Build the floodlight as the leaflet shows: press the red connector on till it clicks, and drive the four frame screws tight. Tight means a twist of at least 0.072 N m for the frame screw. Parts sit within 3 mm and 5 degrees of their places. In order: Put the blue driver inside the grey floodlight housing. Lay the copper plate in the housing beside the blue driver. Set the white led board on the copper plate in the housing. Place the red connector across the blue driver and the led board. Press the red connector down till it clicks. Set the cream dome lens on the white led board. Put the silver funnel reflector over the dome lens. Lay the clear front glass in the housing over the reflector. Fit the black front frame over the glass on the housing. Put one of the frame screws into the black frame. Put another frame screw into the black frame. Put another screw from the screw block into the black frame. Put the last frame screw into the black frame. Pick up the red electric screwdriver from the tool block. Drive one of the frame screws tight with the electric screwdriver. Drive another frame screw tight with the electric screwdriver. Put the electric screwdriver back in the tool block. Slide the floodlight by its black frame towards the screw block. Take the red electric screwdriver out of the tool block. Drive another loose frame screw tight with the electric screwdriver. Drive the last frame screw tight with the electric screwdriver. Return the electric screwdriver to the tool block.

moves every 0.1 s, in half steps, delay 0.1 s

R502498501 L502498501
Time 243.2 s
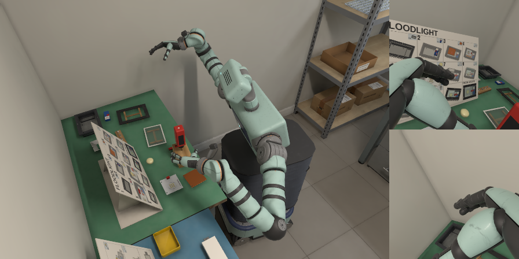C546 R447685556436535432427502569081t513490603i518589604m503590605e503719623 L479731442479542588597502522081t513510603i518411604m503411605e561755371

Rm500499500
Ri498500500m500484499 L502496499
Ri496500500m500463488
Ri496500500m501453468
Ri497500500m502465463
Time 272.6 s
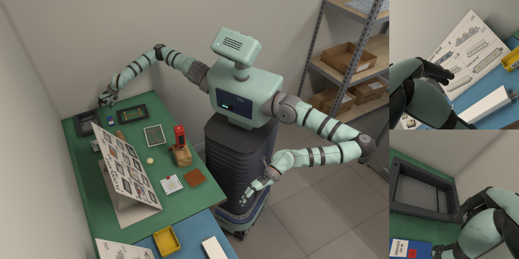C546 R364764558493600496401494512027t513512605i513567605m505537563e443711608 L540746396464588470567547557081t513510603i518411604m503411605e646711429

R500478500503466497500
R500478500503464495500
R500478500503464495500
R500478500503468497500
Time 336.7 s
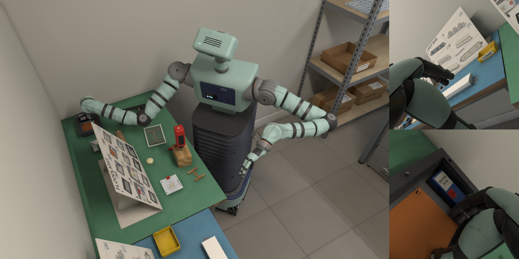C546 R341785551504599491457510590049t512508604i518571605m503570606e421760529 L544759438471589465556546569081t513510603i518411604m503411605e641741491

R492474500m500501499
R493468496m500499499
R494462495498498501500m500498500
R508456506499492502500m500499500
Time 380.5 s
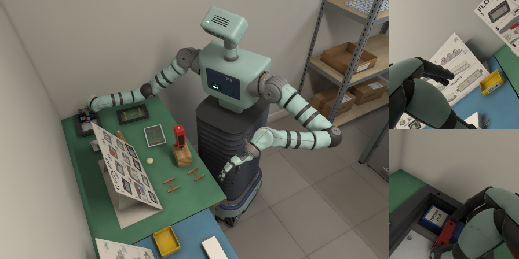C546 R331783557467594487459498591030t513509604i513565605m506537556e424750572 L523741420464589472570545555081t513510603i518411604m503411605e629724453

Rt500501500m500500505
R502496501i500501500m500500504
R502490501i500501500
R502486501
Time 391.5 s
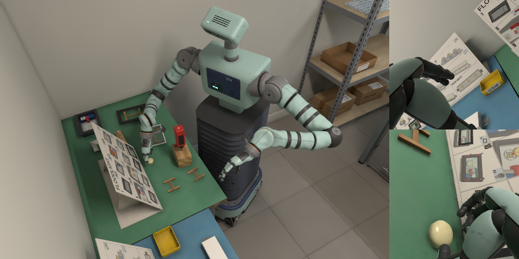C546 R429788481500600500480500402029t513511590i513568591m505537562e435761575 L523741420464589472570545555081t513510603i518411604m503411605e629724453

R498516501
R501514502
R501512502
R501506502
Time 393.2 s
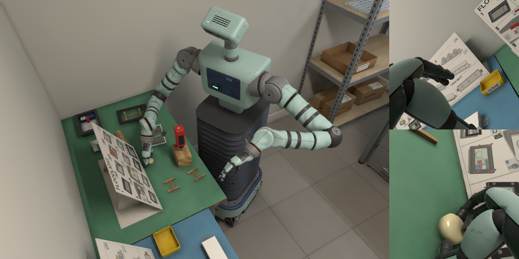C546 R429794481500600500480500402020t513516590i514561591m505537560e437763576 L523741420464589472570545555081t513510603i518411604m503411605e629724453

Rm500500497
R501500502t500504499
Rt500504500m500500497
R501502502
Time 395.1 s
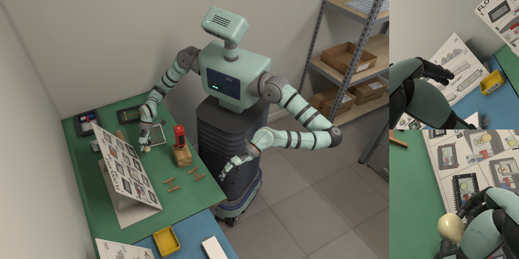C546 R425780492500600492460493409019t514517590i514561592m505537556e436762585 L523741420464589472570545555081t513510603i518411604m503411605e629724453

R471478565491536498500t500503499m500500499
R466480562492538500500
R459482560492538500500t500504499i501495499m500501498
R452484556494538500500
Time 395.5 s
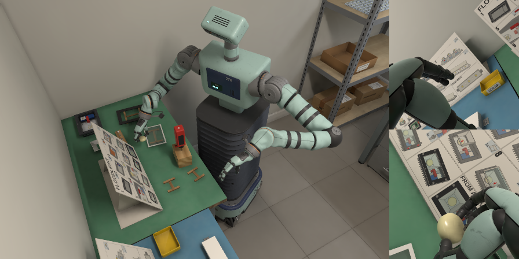C546 R418776506497599485436487424019t514517591i514561591m505537555e441763597 L523741420464589472570545555081t513510603i518411604m503411605e629724453

R445486552494538502500m500501498
R440488549494538502500
R435490547496538501500
R430490544499538502500
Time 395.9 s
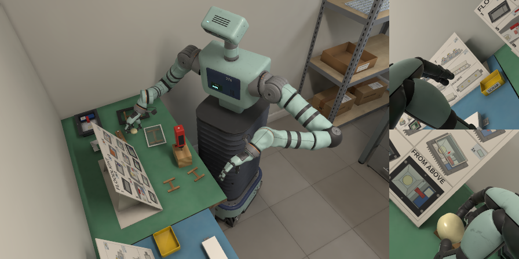C546 R403773518492598482415484449020t514517591i514561592m505538553e445763604 L523741420464589472570545555081t513510603i518411604m503411605e629724453

R430490544497540503500
R430490544497540503500
R427492543498538501500
R421492542499538498500
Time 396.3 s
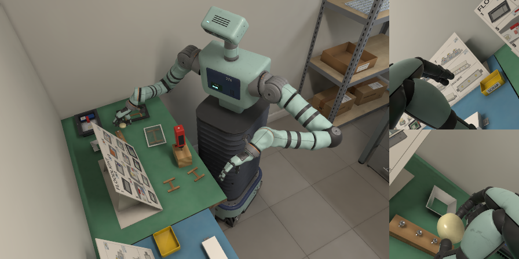C546 R389771526487598482405482473020t514517591i514561592m505538553e445764603 L523741420464589472570545555081t513510603i518411604m503411605e629724453

R414492542501538498500
R406494541505536496500
R398496537508534491500
R395496531509532489500
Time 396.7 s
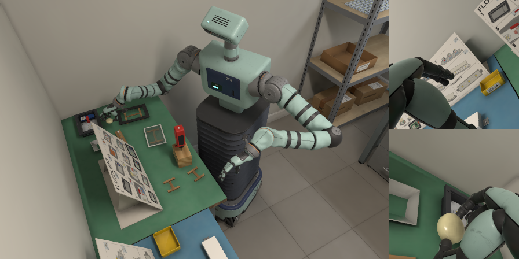C546 R369770535487598488401486500020t514517591i514561592m505538553e440762596 L523741420464589472570545555081t513510603i518411604m503411605e629724453

R393498528511528488500e435452450
R393502526512524486500
R399508526512522486500
R432538518508516491500
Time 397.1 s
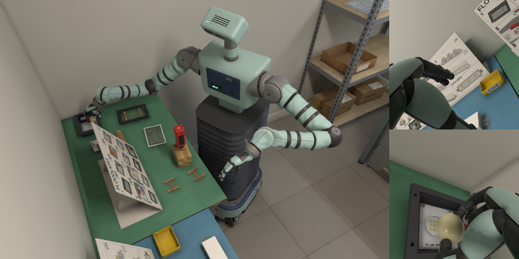C546 R345771541497600498402497519020t514517591i514561592m505538553e427752585 L523741420464589472570545555081t513510603i518411604m503411605e629724453

R466564510505510496500
R487562506
R499546502
R502524501
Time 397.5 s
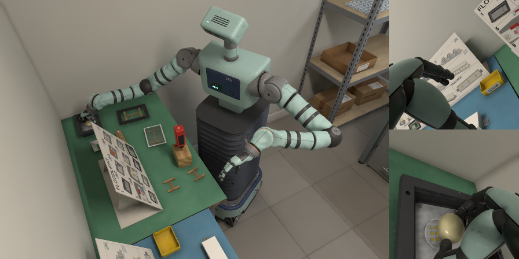C546 R338784543501600502403500526020t514517591i514561592m505538553e422747579 L523741420464589472570545555081t513510603i518411604m503411605e629724453

Rt500502499i500496499
Rt500501499i500497499m500499502
Rm500499503
Rm500499503
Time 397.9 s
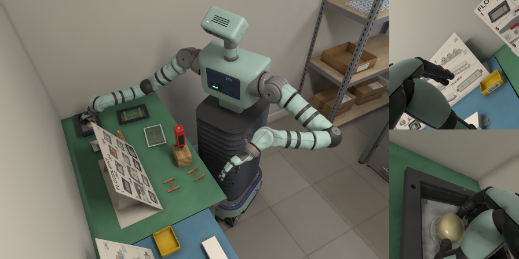C546 R338786543500600502403500525020t514517590i514561592m505537554e423748579 L523741420464589472570545555081t513510603i518411604m503411605e629724453

R501502502499500504500m500500502
R499508502500500506500
R501508502501500504500
R502506501
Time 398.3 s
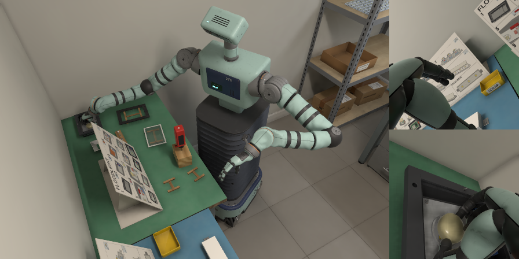C546 R338788543497600502403497525020t514517590i514561592m505537556e423749580 L523741420464589472570545555081t513510603i518411604m503411605e629724453

R502506501
R501504502
R501502502
Ri500497499
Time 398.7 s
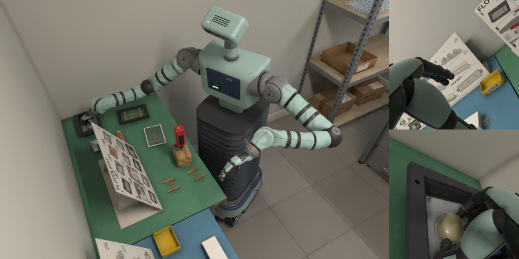C546 R338789543497600502403497525020t514517590i514561591m505537556e423749579 L524741420464589472570545555081t513510603i518411604m503411605e629724453

Ri500499500
Rt500499500i500501500
Rt500498500
Rt500497500i500502500
Rt500497500i500503500
Rt498494501i499507500m500500501
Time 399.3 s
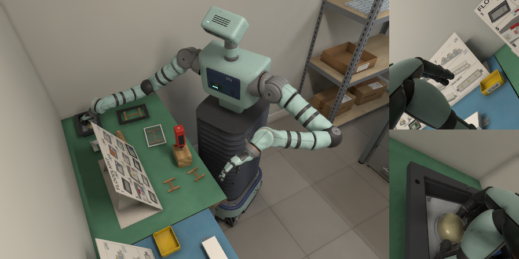C546 R338789543497600502403497525022t514516589i514563591m505537556e423749579 L523741420464589472570545555081t513510603i518411604m503411605e629724453

Rt498492501m500500503
Rt499492501m500500504
Rm500500504
Rt501498500
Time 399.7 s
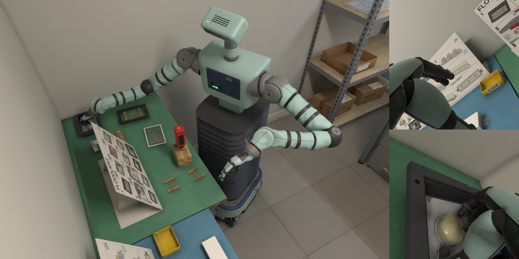C546 R338789543497600502403497525031t512509591i513569591m505537560e423749579 L523741420464589472570545555081t513510603i518411604m503411605e629724453

R502494501m500500502
R502488501
R502480499
R502472501t500501500
R502460501
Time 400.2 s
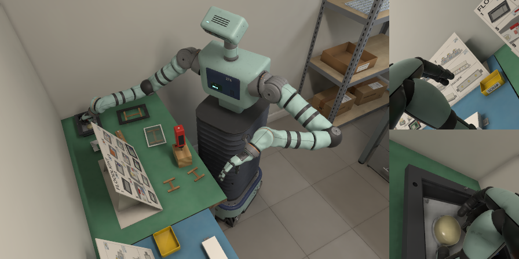C546 R338787543497600502403497525032t513508591i513569591m505537562e423749579 L523741420464589472570545555081t513510603i518411604m503411605e629724453

R502452501
R501452502e490488503
R501458502
R501476502
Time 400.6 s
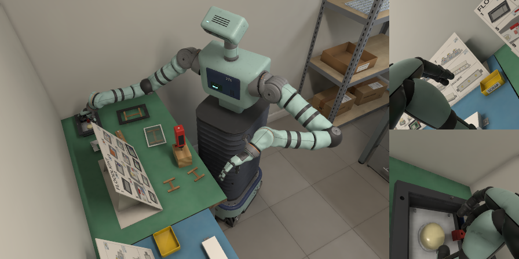C546 R338777543497600502403496525031t513510591i513569591m505537562e421747580 L523741420464589472570545555081t513510603i518411604m503411605e629724453

hold
R502496501
hold
Ri500500501
Rt500499503i499502505
Rt501494509i499508511
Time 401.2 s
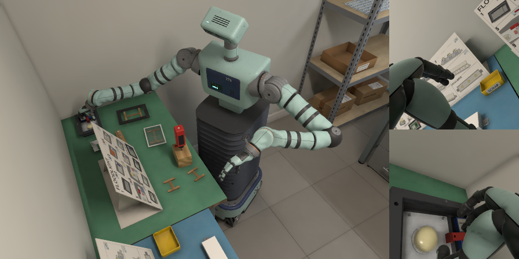C546 R338775543497600502403497525031t513510591i513569592m505537562e421747580 L523741420464589472570545555081t513510603i518411604m503411605e629724453

Rt502487512i500515512
Rt499484509i501514507
Rt500487504i501510502
Rt499492500
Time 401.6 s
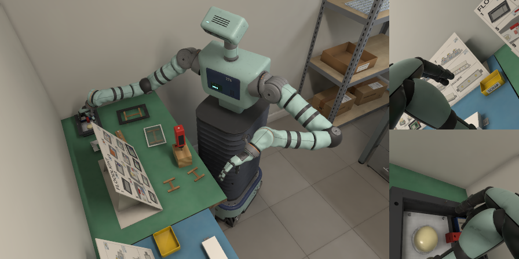C546 R338775543497600502403497525055t513494604i512586604m505537562e421747580 L523741420464589472570545555081t513510603i518411604m503411605e629724453

hold
hold
R507496494498506499500t499503501i500497501
R513494488494514495500t500509501i500492501
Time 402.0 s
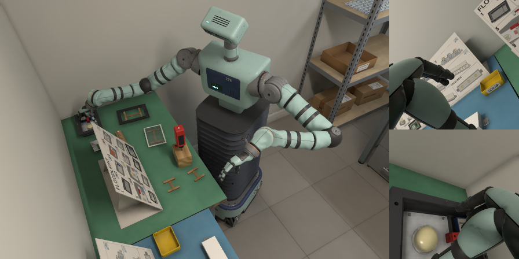C546 R338775543498600501404497527059t513490603i513587605m505537562e421747579 L523741420464589472570545555081t513510603i518411604m503411605e629724453

R520494484491520492500t500511501i500488501
R523492479491524490500t500512500i500490500
R524494476491526490500t500511500
R526496476488528489500t500512500i500494499
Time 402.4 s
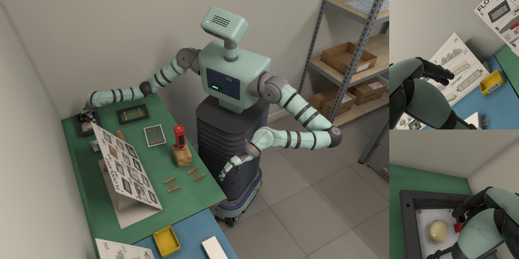C546 R342775538503600495409505541040t513503605i513574606m505537562e422748574 L523741420464589472570545555081t513510603i518411604m503411605e629724453

R528496475488530487500t500513500i500491500
R530498474490530486500t500511500i500489500
R530502474492528488500t500509500i500488500
R530502474492528488500t500509500i500487500
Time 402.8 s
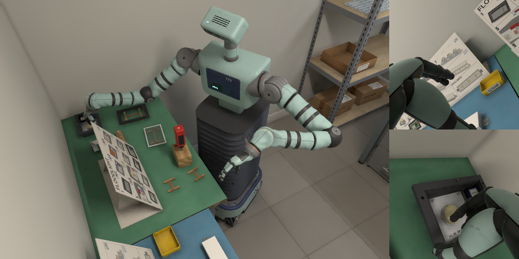C546 R349775532511598485422518560021t513517605i513564606m505537562e424749563 L523741420464589472570545555081t513510603i518411604m503411605e629724453

R530504474492530486500t500509500i500493500
R530506476492528486500t500504500i500494500
R527506477492526488500
R523506481495522489500t500503498i501493498
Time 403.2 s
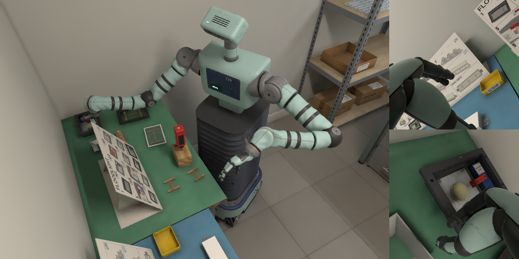C546 R355777526516595475439530573008t513525605i513554606m505537562e427748553 L523741420464589472570545555081t513510603i518411604m503411605e629724453

R521504485495516491500t500502500i500499500
R516502489496512493500i500501500
R507500496499508496500
R502498501
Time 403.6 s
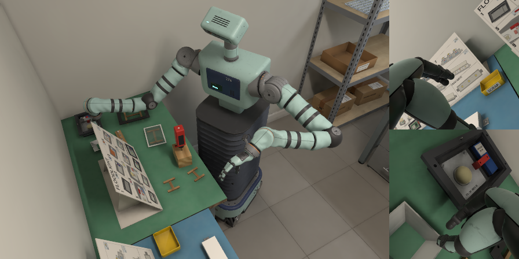C546 R359778523519593470451536579005t513526605i513552605m505537562e429747547 L523741420464589472570545555081t513510603i518411604m503411605e629724453

hold
hold
R499512502e494500514
R496528501
R496532501
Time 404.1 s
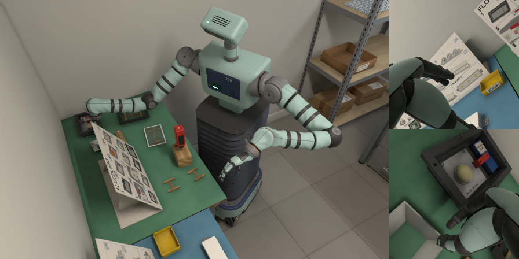C546 R359779523519594470451535579005t513526605i513552605m505537562e429747548 L523741420464589472570545555081t513510603i518411604m503411605e629724453

R498528501
R500520500
R503512497
R505508494498502501500
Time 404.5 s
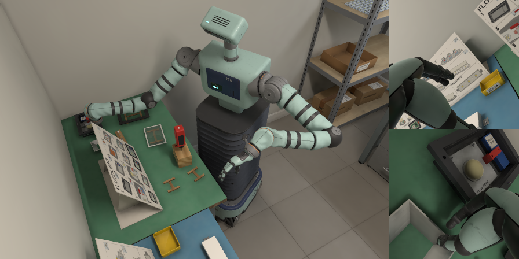C546 R358786522519594470451535579005t513526605i513552605m505537562e428748550 L523741420464589472570545555081t513510603i518411604m503411605e629724453

R507508494
hold
hold
R501498502t499504500i500497500
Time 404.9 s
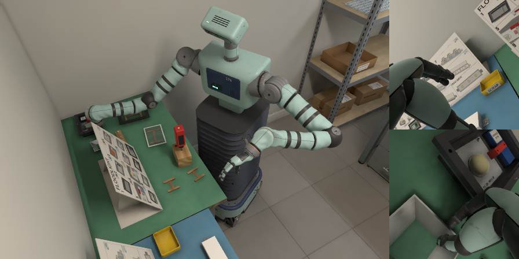C546 R359788521519593469451536580005t513526605i513552605m505537562e429748550 L523741420464589472570545555081t513510603i518411604m503411605e629724453

Rt499506500i500495500
Rt500506500i501495500
Rt500506500i501494500
Rt500506500i501495500
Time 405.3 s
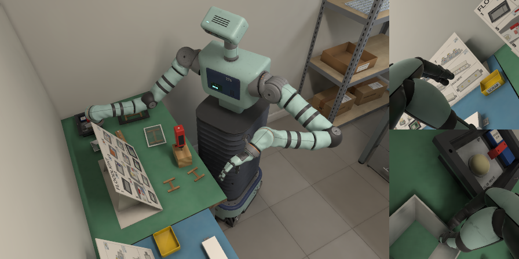C546 R359788521519593469451536580000t512531605i513548606m505537562e429748550 L523741420464589472570545555081t513510603i518411604m503411605e629724453

Rt500503499i500497499
Rt501507497i501493497m500500499
Rt501509496i501491496m500500497
Rt501511496i501493497
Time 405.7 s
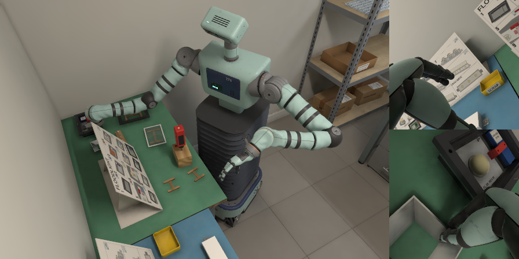C546 R359788521519593469451536580000t513533605i514544606m505537562e429748550 L523741420464589472570545555081t513510603i518411604m503411605e629724453

R502496501t501510497i501495498m500500497
R502488501m500500497
R502480501
R501476502496500501500
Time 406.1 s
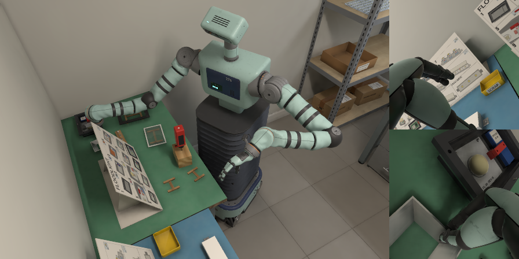C546 R359787521519593469451536580000t513532605i514542605m505537558e429748550 L523741420464589472570545555081t513510603i518411604m503411605e629724453

R501472502491500498500m500500498
R501470504484500496500
R500470506480500497500
R500474506480500497500i501497498m500500498
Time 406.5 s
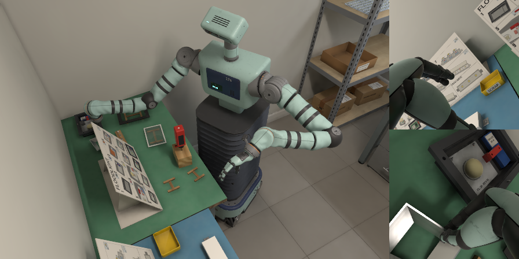C546 R359782521520591463452542577000t512533605i514542605m505537556e429748549 L523741420464589472570545555081t513510603i518411604m503411605e629724453

R501480504485500498500
R501488502493500498500
Rt502510496i500497498m500501498
hold
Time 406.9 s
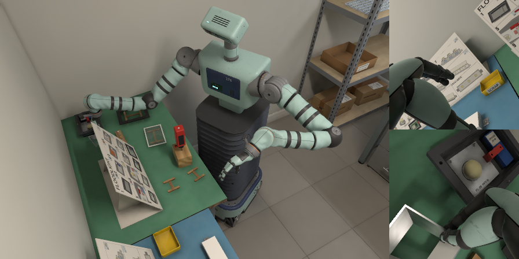C546 R359778521521586453453551572000t512533605i515542605m505537554e429748549 L523741420464589472570545555081t513510603i518411604m503411605e629724453

hold
R500478506
R495458510502504499500
R491444513506506498500
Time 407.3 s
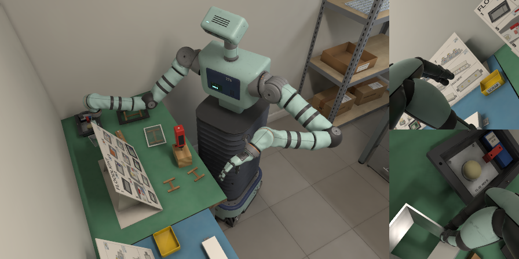C546 R358775522521586453453551572000t512533605i514542605m505538552e428746547 L523741420464589472570545555081t513510603i518411604m503411605e629724453

R489434514506506498500
R489432514506506498500e478458483
R489438514506506498500
R493450511504504499500
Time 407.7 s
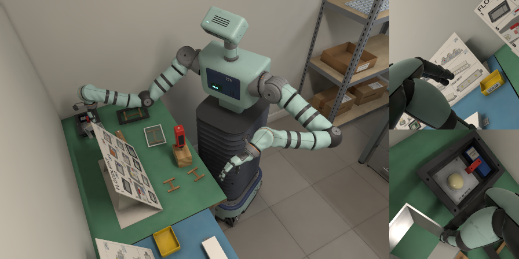C546 R355762525520587456458548577000t512533605i514542605m505538552e424737543 L523741420464589472570545555081t513510603i518411604m503411605e629724453

R494464508504504499500
R497480505
hold
hold
